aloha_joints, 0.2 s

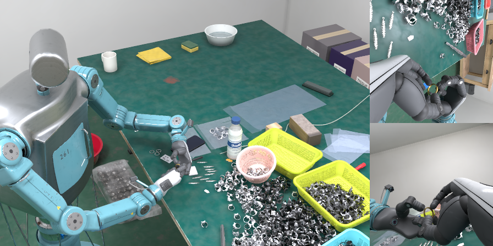R joints 40 -1 -72 62 33 25 53, 459 221 121, 0 98 -18, 82 10 56, 9, tips 18 30 107, 18 62 108, 6 44 65. L joints 9 29 5 94 95 -75 66, 454 210 123, -1 -99 15, -56 13 82, 11, tips 17 -28 107, 18 -64 108, 6 -44 74. Torso joints 278. Camera 980 -1091 1311, -29 77 -57, 94 34 -1
[0.163, 0.509, 0.082, 1.636, 1.652, -1.311, 1.156, 0.12, 0.017, -0.028, 0.107, 0.018, -0.064, 0.108, 0.006, -0.044, 0.074, 0.704, -0.023, -1.250, 1.079, 0.573, 0.439, 0.929, 0.09, 0.018, 0.030, 0.107, 0.018, 0.062, 0.108, 0.006, 0.044, 0.065, 0.278]

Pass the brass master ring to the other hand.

[0.162, 0.509, 0.082, 1.636, 1.652, -1.311, 1.156, 0.09, 0.017, -0.031, 0.107, 0.018, -0.064, 0.107, 0.006, -0.044, 0.075, 0.704, -0.022, -1.250, 1.079, 0.573, 0.438, 0.929, 0.00, 0.017, 0.032, 0.105, 0.019, 0.058, 0.106, 0.006, 0.044, 0.064, 0.278]
